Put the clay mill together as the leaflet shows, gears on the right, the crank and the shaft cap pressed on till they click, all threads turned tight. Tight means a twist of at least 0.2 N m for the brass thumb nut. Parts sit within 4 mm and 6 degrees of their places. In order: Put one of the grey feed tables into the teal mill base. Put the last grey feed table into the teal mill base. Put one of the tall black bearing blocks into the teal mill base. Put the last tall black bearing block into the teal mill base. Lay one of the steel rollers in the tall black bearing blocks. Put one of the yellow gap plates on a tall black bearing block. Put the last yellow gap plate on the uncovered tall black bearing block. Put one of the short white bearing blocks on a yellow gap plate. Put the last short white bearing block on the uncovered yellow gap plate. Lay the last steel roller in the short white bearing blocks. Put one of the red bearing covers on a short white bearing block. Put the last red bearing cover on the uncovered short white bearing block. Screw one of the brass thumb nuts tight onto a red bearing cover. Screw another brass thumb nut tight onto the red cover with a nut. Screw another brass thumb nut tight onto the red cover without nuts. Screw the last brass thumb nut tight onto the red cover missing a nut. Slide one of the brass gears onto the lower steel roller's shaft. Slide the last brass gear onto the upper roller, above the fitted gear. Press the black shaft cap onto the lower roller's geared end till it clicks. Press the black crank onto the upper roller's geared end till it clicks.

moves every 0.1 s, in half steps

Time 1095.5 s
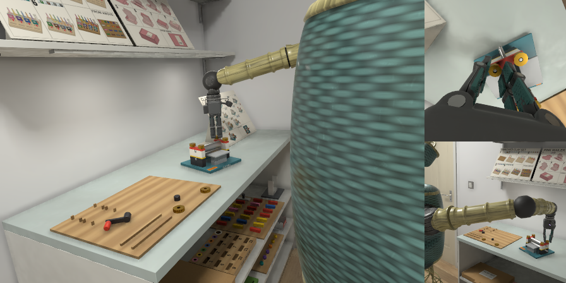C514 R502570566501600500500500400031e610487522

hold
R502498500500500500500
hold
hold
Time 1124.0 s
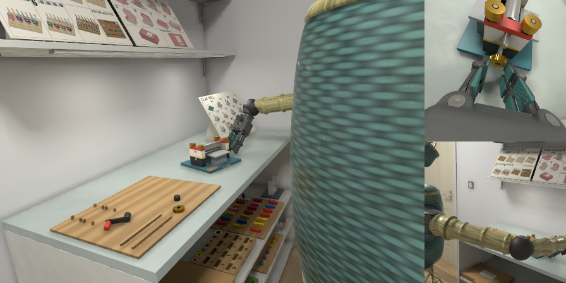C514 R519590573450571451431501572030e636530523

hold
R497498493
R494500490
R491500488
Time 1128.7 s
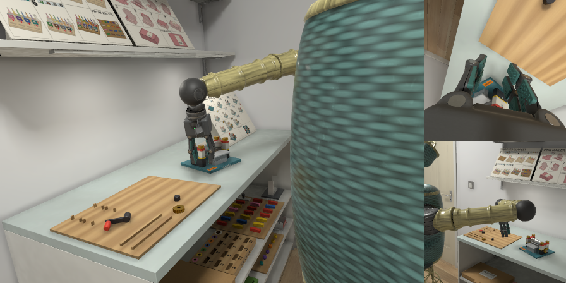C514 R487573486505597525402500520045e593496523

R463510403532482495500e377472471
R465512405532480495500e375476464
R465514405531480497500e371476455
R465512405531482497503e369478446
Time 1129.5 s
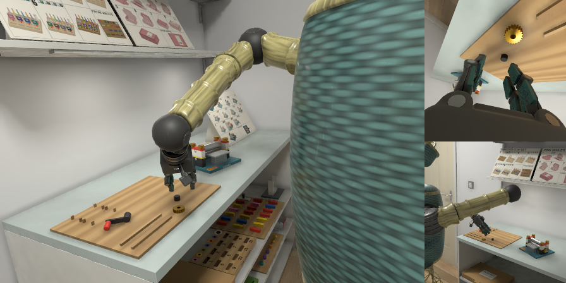C514 R472578446495575566400500492048e538484499

R482524453516490502500e419442415
R491532477e456478453
R499522496500500500500e483502486
R502508500500500500500
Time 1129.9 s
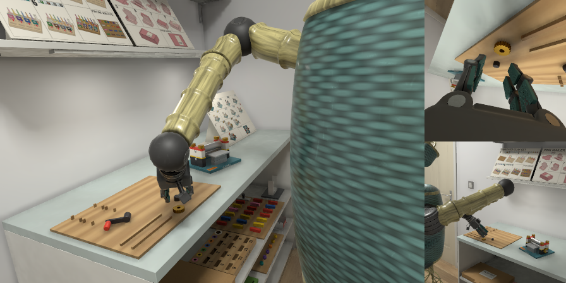C514 R470583442493571570401500490048e526477487

hold
hold
R499516498
R497532497
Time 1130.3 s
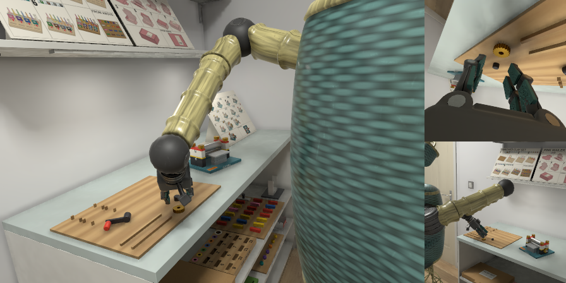C514 R470585441493571570401500489048e525477487

R497536497e487530501
R499528498
R502520500
R500510500
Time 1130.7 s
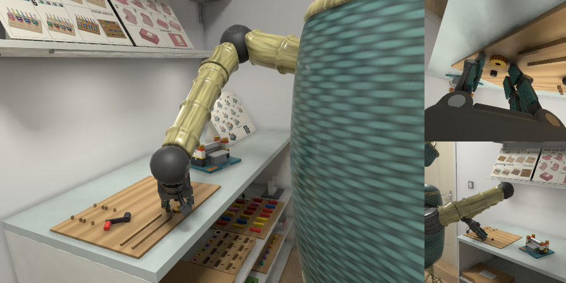C514 R470590441492571570401500489048e522482487

hold
hold
R499504498500498500490
R499504498500498500490
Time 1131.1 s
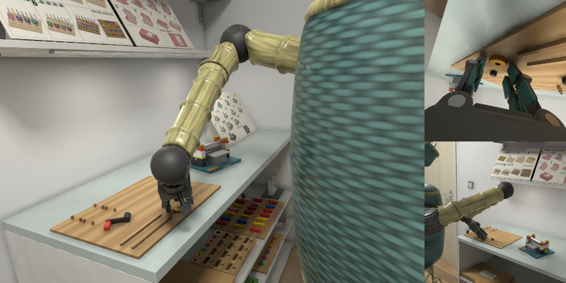C514 R469590441492570571401500489039e522482486

R500504500498500500460
R500506502498500500490
R500506502500500500490
R500506502500500500490
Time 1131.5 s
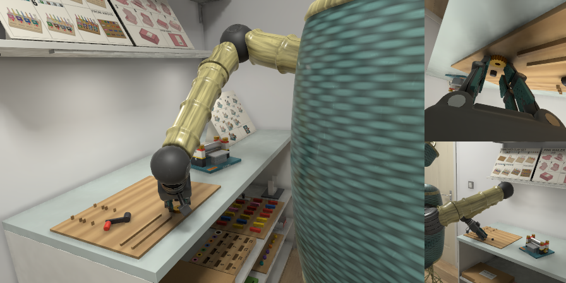C514 R469590441492570571401500489030e522482486

R500506502500500500490
R500506502500500500490
hold
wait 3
R503488507498502500500
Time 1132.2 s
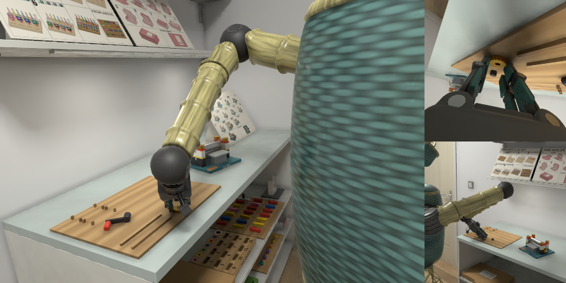C514 R470590441492571570401500489029e522482486

R507470516494502499500e532482522
R516464539488506497500e559484545
R527470562480512497500e589486566
R532474582473516500500e617492581
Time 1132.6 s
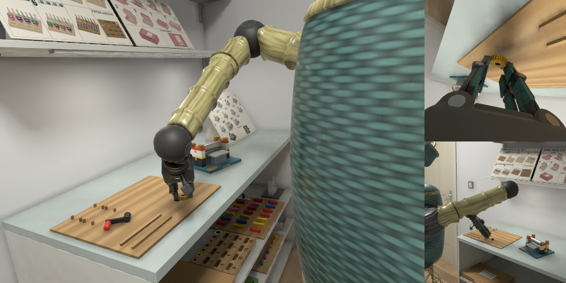C514 R474583451497578562400500495029e534478495

R538474593469518499500e636498585
R541474596467518500500e642504577
R540474594469518501500e642510568
R539474596469520501500e639514557
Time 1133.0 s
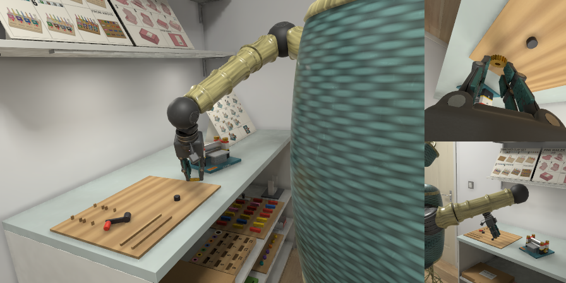C514 R482578471504591542400500509029e564479512

R539476597469520503500e637518547
R539474596470518505500e633522537
R539474596470518505500e627526530
R537474595470520507500e618526522
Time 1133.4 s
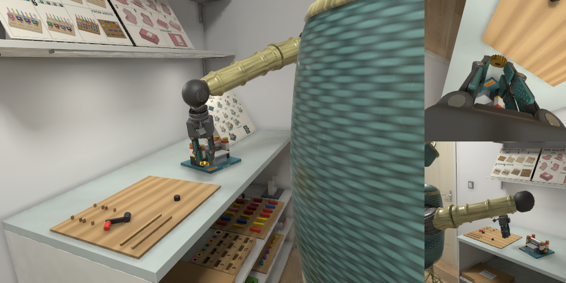C514 R491573492505598519403501523029e593484520

R537474597470520507500e611530516
R537476595471518508500e602534512
R537476597471518510500
R537480595471518512500
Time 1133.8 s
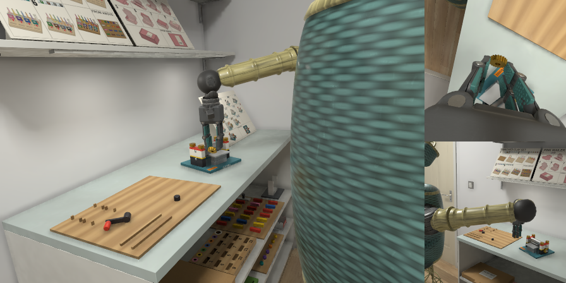C514 R500568513499600496407501536029e615490523

R537482597471518512500e578534500
R537484597473520512500e566540499
R537488597472520514500
R538490599472518516500
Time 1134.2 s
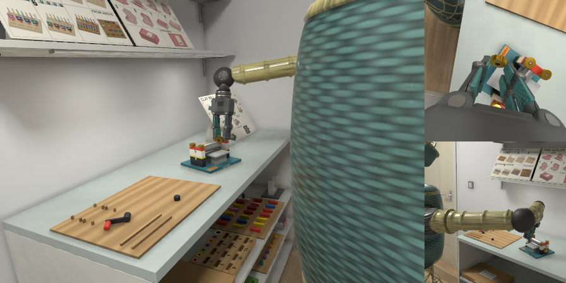C514 R508565534487596475413501549029e630498523

R537492597474518516500
R535498597475520517500e531536499
R534500598475520519500e529542499
R536508599475518519500
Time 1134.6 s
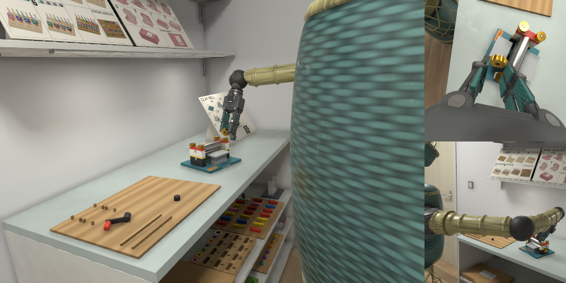C514 R516564556470587460421501561029e638505522

R537510595475518519500
R534514590477518519500
R530516581481518518500
R517522557486514515500
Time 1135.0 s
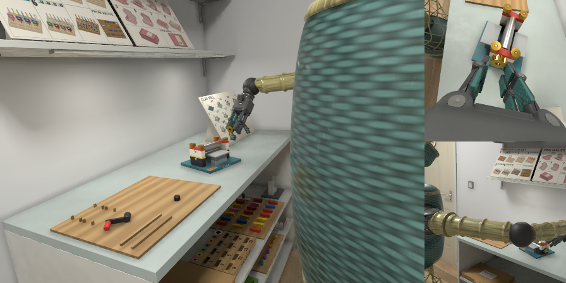C514 R524568574454574452429501570029e639512522

R502524533491510510500
R486524505495504505500
R481522485500502502500e498518501
R486514482
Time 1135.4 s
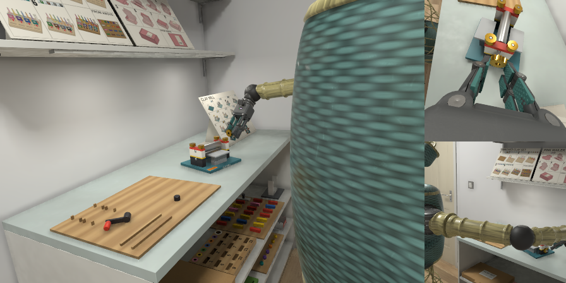C514 R521573575450571451431501572029e637516523

R494504492500500500500
hold
hold
R499514498
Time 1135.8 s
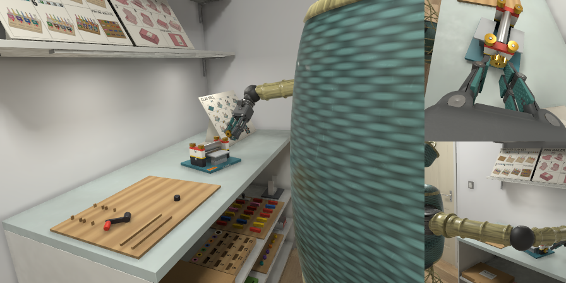C514 R521574575449571451431501572029e637517523

R497530495
R495538495
R493534494
R492520492
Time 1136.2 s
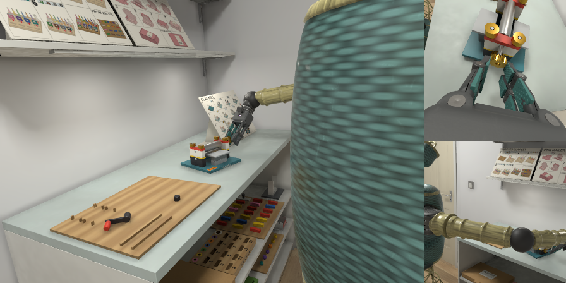C514 R520581574450571451431501572029e636519523

R488506489
R492500490
hold
R500498498500500502500
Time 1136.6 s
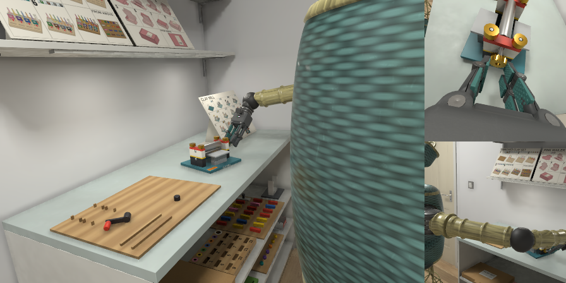C514 R519582573449571451431501572029e636520523

hold
hold
R495498497
R491498494
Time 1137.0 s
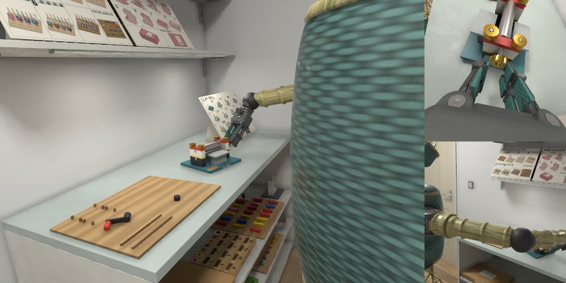C514 R518582573449570451431501572029e636520523

R488498489
R490498489
R492500492
hold
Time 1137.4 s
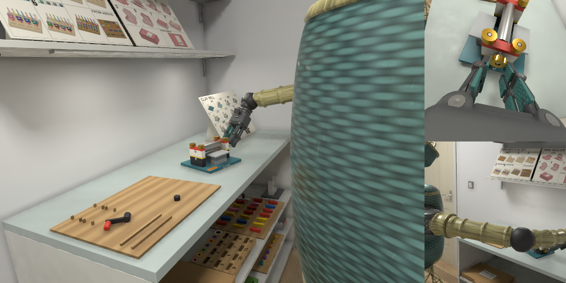C514 R517582571449570451431500572029e635520523

hold
hold
R496498493
R489498487
R485500486
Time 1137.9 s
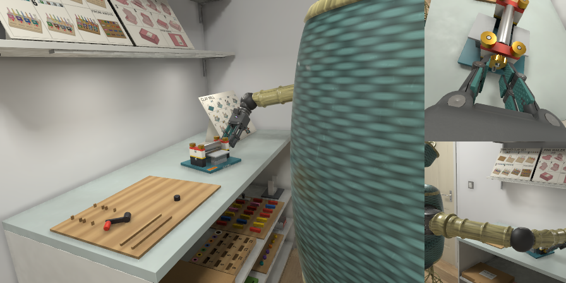C514 R515582570449570451431500572029e635519523

R487500487
hold
hold
R497500495500500500512
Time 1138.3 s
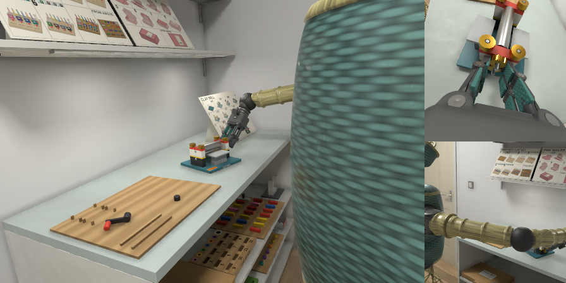C514 R514582569449570451431500572029e635519523

hold
hold
R499498498
R500498500
R512492511
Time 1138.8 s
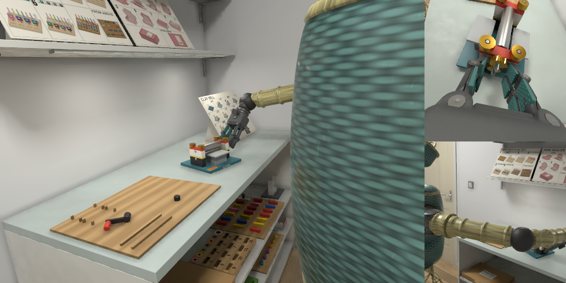C514 R514582569449570451431500572042e635519523

R522482522e507502497
R521454517502500499500e511490498
R512430503503500497500
R492428471509500490500
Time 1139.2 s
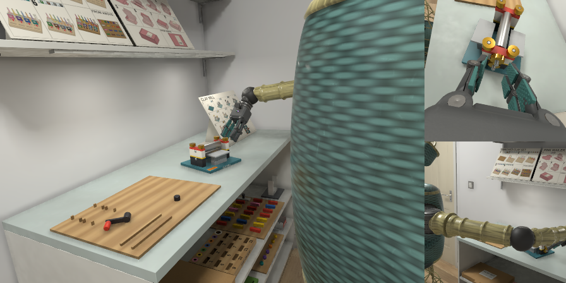C514 R518573572449571451431500572042e637517523

R477444441516502483500
R465462420522502478500
R461472413524502475500e497452497
R460480408525502473500e482454500
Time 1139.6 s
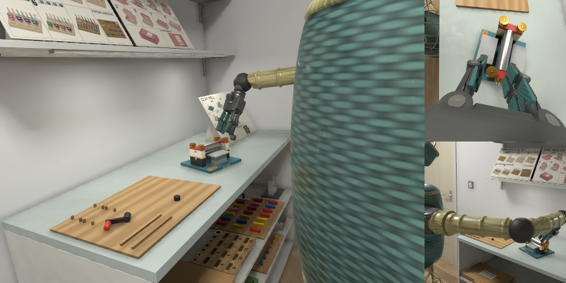C514 R511564557461584464432500573042e639506522

R460486408525504473500e473450500
R460490408525504473500e456448502
R458498408523502473500e442448503
R458504408523502473500e430448502
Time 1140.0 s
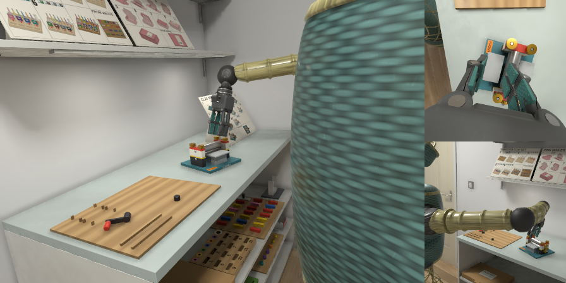C514 R502562537478596481434500575042e631495522

R460506408523502473500e420448500
R458510408523502473500e406452498
R458512408523502473497e395450494
R458518408523502471500e385454489
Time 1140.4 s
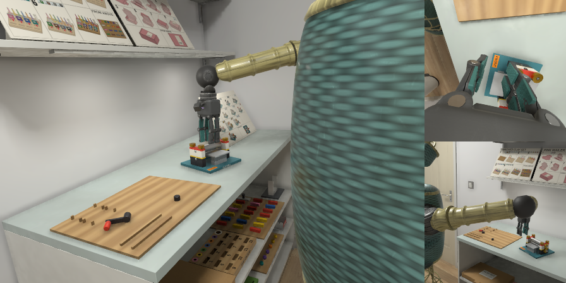C514 R493565518498600498436500577041e612484522

R460518408523502471500e375454481
R460522406523504473500e366460475
R460520408523504473500e362466467
R460522408523502473500e358472458
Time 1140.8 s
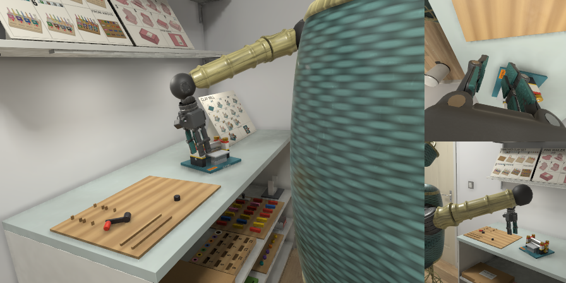C514 R485569498519597515438500578039e584475516

R458522408523502471500e352480449
R460522408521502470500e352488440
R460522408521502472497e354492431
R460522408523504473500e358500423
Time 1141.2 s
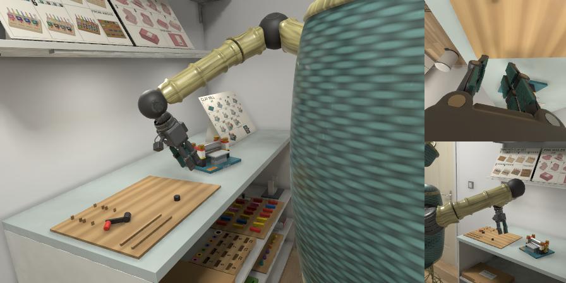C514 R476574478539587530439500579038e552472504

R461520411523504473500e364508416
R465522420518502475500e375494405
R472526436515502479500e394478399
R483528459509502488500e428490430
